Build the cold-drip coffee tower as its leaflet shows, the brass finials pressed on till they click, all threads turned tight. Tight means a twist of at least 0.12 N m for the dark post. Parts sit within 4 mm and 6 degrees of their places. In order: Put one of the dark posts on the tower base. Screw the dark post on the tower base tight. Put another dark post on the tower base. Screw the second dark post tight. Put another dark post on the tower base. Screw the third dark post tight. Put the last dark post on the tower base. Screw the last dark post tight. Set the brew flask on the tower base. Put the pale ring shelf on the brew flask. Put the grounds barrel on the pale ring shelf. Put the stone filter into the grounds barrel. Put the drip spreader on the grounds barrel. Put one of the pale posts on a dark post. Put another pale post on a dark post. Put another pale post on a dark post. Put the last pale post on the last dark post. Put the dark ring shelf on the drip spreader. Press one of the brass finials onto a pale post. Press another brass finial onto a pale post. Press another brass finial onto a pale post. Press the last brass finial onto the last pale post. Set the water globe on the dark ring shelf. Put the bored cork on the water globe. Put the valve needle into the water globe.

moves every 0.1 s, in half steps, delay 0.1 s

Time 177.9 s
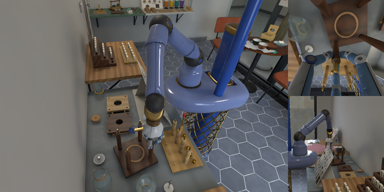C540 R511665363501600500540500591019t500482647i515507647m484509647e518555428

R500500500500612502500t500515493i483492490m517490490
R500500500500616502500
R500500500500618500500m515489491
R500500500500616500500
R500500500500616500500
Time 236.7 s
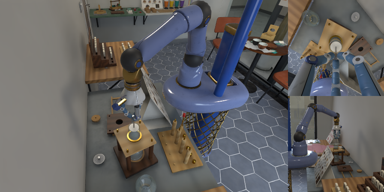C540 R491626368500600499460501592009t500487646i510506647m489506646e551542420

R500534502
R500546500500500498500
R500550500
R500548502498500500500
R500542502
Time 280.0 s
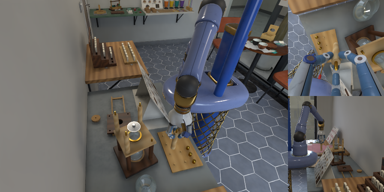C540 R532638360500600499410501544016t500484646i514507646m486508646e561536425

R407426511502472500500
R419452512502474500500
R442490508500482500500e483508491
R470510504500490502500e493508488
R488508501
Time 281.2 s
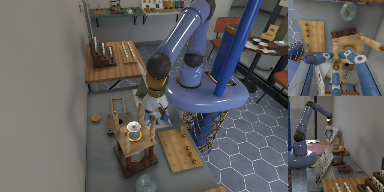C540 R511627362500600500403500523016t500484646i514507646m486508646e555537425

R500510498498500498500
R500510500
R500512502
R500512500
R500510500
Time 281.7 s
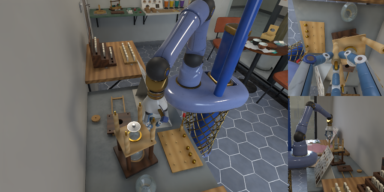C540 R512631362501600499403501523016t500484646i514507646m486508646e554538424

R500510502
R500510502
R500512500
R500512500i481491489
R500510500
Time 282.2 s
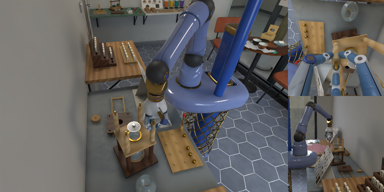C540 R512634362501600499403501523016t500484646i514507646m486508646e554538423

R500510500
R500508500
R500498500
hold
R500500500
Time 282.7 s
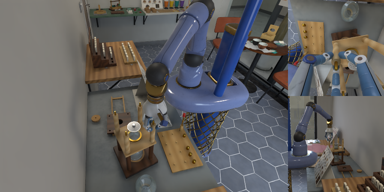C540 R511634362501600499403501523016t500484646i514508646m486508646e554538423

hold
hold
hold
R500500500500498500500t500509496i487493493m513492493
Rt500503499i496498498m504497498
R500498500t500499500i501500500m499500500
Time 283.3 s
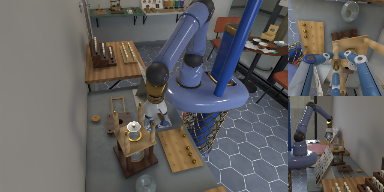C540 R511635362501600499402501522017t500484646i514508646m485508646e554538423

R500494500t500499500i501501500m499501500
R500478500t500498500i501501500m499501500
R500458502500502500500t500498500i502501500m499501500
R500446500t500495500i505503500m496502500
R498442504t500495500m496502500
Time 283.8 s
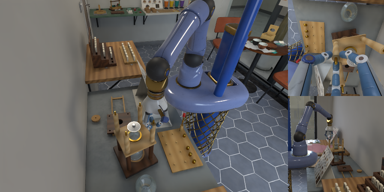C540 R512627362501600499403501522024t500480646i517510647m483510646e555537426

R492448521500504500500
R481456546500506500500t500498500
R466474579502510500500t500493500i506504500m494503500
R456494602502512500500t500488500i510506500m490506500
R450510610502516500500t500484500i514508500m485508500
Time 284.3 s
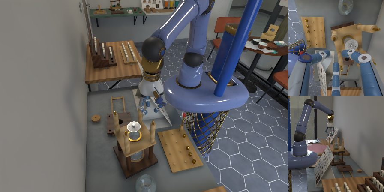C540 R505618377500600499404501529041t500471646i524514647m476514647e556531436

R450520608502516500500t500482500i516509500m484510500
R449542596502516500500t500484500i515508500m485509500
R448566582502518500500i510506500m490506500
R451588562502518500500t500495500
R453602544500516500500
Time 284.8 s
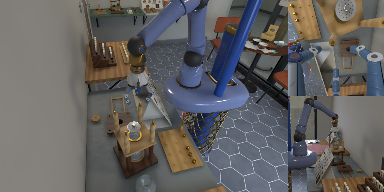C540 R492632401501600500410501544082t500451646i542524647m458525647e551531441

R452606534500514502500
R448604534500514502500
R443600541500514502500
R435594545500514502500
R430586552500514502500
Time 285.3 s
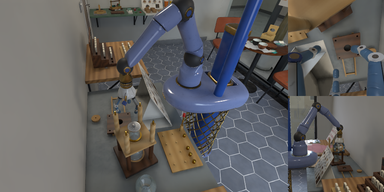C540 R477659412501600500417501556083t500450646i543525647m457525647e533542432

R424582556500512502500
R422576558500512502500
R422574558500512502500e426564504
R428578554498510502500e430568507
R437580547498508502500e437568513
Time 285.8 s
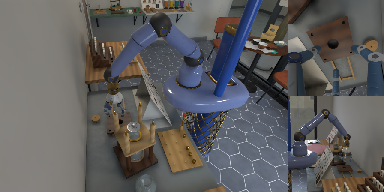C540 R458680427502600500424501565083t500450646i543525647m457525647e513559432

R460570529500506504500e453556510
R481556512e472540504
R496532500e486522501
Re496506500
hold
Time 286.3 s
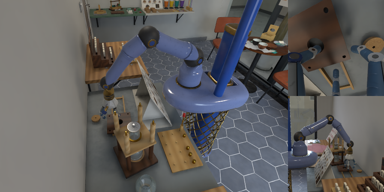C540 R452692431500600500425500567083t500450646i543525647m457525647e505568433

hold
R500512498498500500500
R502524498498502500500
R502528498498502500500
R504524498t500503500i498499500m502499500
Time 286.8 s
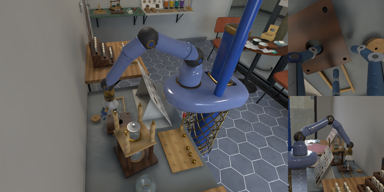C540 R453696431500600499426501567083t500450646i543525647m457525647e504571434

R502512500t500505500i496497500m504497500
Rt500505500
R500500500t500505500i496497500m504497500
Rt500505500i496498500m504498500
Rt500505500i495498500m505498500
Rt500501500i499500500m500501500
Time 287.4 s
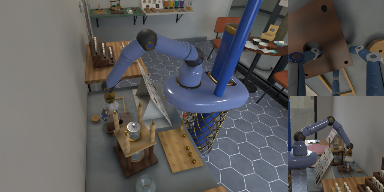C540 R453698430500600499426501567070t500458647i537521647m462522647e503572434

Rt500507499i490495498m510494498
Rt500515497i481489495m519488495
Rt500521494i473484491m527484491
R500496500
R500474500i475485491
R500446500
R500412500
R500390500
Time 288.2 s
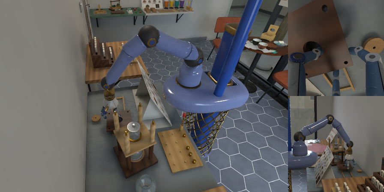C540 R453688430499600499426500567067t500459646i536521646m463521646e507565434

R502378502500500500500
R504374498
R510374495500498498500
R515376489500496498500
R525376484500492498500
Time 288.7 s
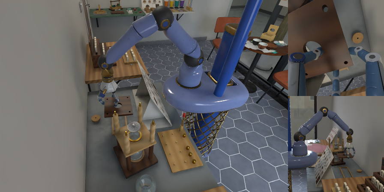C540 R455655429499600499425500566067t500459646i536521646m463521646e522547438

R532378477500490498500
R534384467502490498500
R532392451502488498500
R526410424500486498500i477484491m524485491
R521428402500484498500
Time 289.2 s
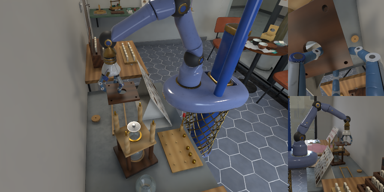C540 R463626418499600499418500557067t500459646i536521646m463521646e536536441

R521446388500486498500
R525458386500486500500
R535466387500486500500
R546472388498488500500
R550486392498488498500
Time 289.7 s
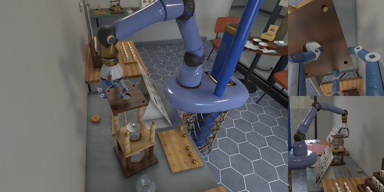C540 R471615388499600499411499546067t500459646i536520646m464521646e539539432

R546498400498490498500e511522455
R529520434500494500500
R516536469500496500500
R504526494
R500510502
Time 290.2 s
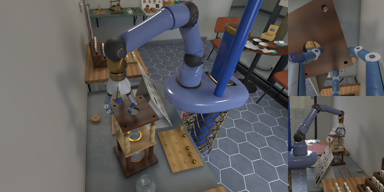C540 R478620373499600500409500541067t500459646i536520646m464520646e540543424

R500500502
hold
hold
R498502500498500498500t500521494i477484492m523485492
R498506500498498496500
R498506502498498494500
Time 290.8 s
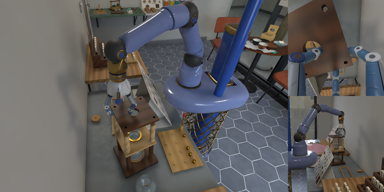C540 R477621373500600499409500541067t500459646i536520646m464520646e539543424

R500506502
R500508500498500498500
R500510500
R500510500
R502508502
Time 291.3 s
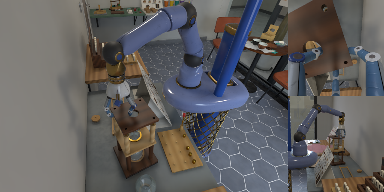C540 R477623373502600497409503540067t500459646i536520646m464520646e538544424

R502510500
R500510500
R500510500
R500510502
R500510500
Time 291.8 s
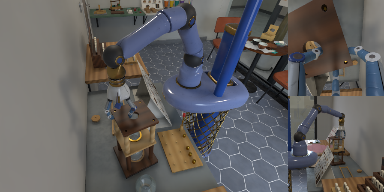C540 R477626373502600497409503540067t500459646i536520646m464520646e538544423

R500510500
R500510500
R500510502
R500508502
R500498500
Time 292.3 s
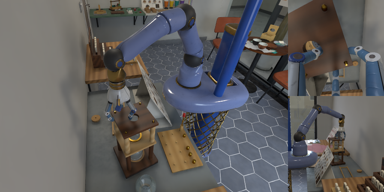C540 R477629373502600497409503540067t500458646i536520646m464520646e538545423

R500498500
hold
hold
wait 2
R500498500500498498500t500519495i480485493m520486494
R500500500t500509498i491493498m509493498
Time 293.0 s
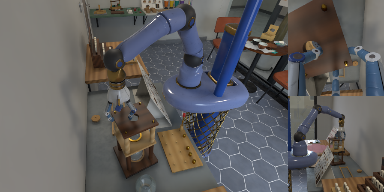C540 R477629373502600498408503540067t500458646i536520646m464520646e538545423

R500500500500498500500t500499500i500500501m500500501
Ri501501500m499501500
R502496500t500499500i501501500m499501500
R500490500t500499500i502501500m499501500
R500476502t500497500i503501500m497502500
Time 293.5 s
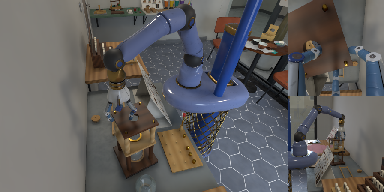C540 R477629373502600498408503539072t500456647i538521647m462521646e538545423

R504462504500502500500t500494500i506503500m494504500
R529456510t500495500i504503500m496503500
R558456518
R588470527
R607488534t500503500i497499500m503499500
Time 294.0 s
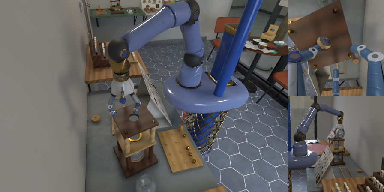C540 R486619376502600497408503540083t500450647i543524647m457525646e547537430

R617498537t500509500i492496500m507496500
R619504537t500512500i490494500m510494500
R617516529t500512500i490494500m510494500
R614532519t500512500i489494500m510494500
R607552506t500512500i489494500m510494500
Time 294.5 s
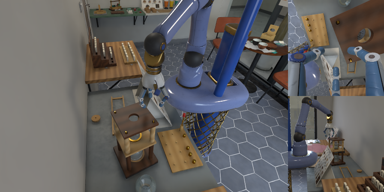C540 R516621384501600497408502540060t500463647i533519647m467519647e562527447

R598570496t500512500i489494500m510494500
R589582487502500500500t500505500i494496500m510494500
R583586484t500505500i495497500m504498500
R581590484t500503500i497498500m504498500
R579592486t500506498i493496497m505497497
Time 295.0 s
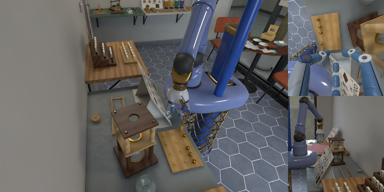C540 R541641382501600499408501540033t500476647i521512647m479512647e565529440

R575594490t500502500i498499500m502499500
R572596492
R564604495
R552608496
R536612497
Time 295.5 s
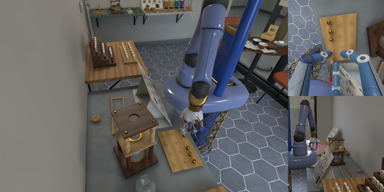C540 R560668380501600500408501540028t500478647i519511647m481511647e568538420

R522608498
R510588499
R502562500
R498532500
hold
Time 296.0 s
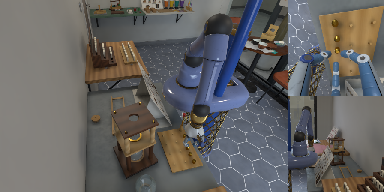C540 R564690380501600500408501540028t500478647i519511647m481511647e567551405

R500500500500500500500
hold
hold
R498514498500500502500
R496528496502500504500
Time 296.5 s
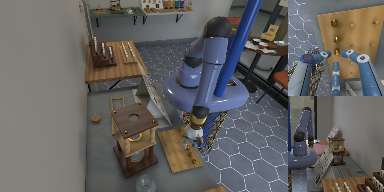C540 R564691379501600499408501540028t500478647i519511647m481511647e567552404

R498534496
R500528500t500503500i497498500m502499500
R500516502t500505500i495497500m504497500
Rt500505500m504497500
Rt500505500i495497500m505497500
